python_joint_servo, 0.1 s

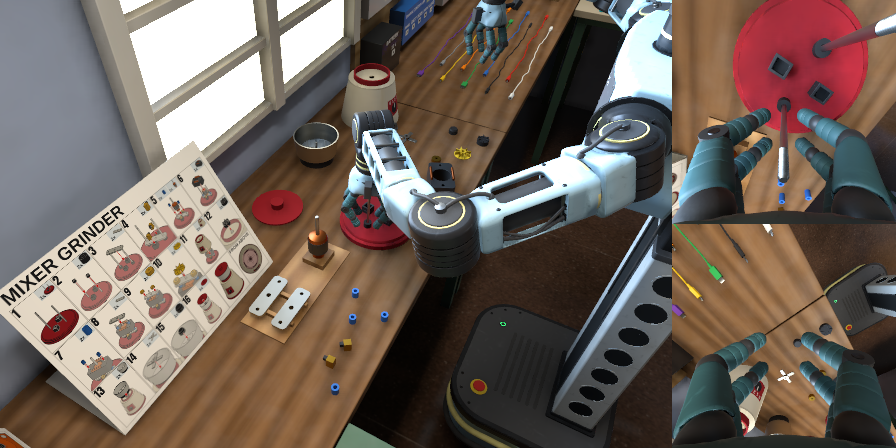R joints 68 75 -57 110 -91 103 68, 430 -355 201, 0 0 -100, -83 56 0, 36, tips 19 -26 131, 19 26 131, -19 26 131, -19 -26 131. L joints 70 51 -80 102 -104 87 -109, 471 219 68, 0 1 -100, -93 -36 0, 27, tips 19 21 131, 19 -21 131, -19 -21 131, -19 21 131. Torso joints 667. Base. Camera 148 926 815, 35 -62 -70, -87 -49 0
right.servo_j([1.194, 1.303, -0.998, 1.917, -1.592, 1.797, 1.183])
right.gripper.move(0.036)
right.move_thumb(0.019, -0.026, 0.131)
right.move_index(0.019, 0.026, 0.131)
right.move_middle(-0.019, 0.026, 0.131)
right.move_ring(-0.019, -0.026, 0.131)
left.servo_j([1.221, 0.895, -1.402, 1.783, -1.813, 1.515, -1.902])
left.gripper.move(0.027)
left.move_thumb(0.019, 0.021, 0.131)
left.move_index(0.019, -0.021, 0.131)
left.move_middle(-0.019, -0.021, 0.131)
left.move_ring(-0.019, 0.021, 0.131)
torso.move(0.667)
base.move(0.000, 0.000, 0.000)

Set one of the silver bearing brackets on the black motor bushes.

left.servo_j([1.294, 0.909, -1.353, 1.817, -1.742, 1.613, -1.892])
left.move_index(0.019, -0.022, 0.131)
left.move_ring(-0.019, 0.020, 0.131)
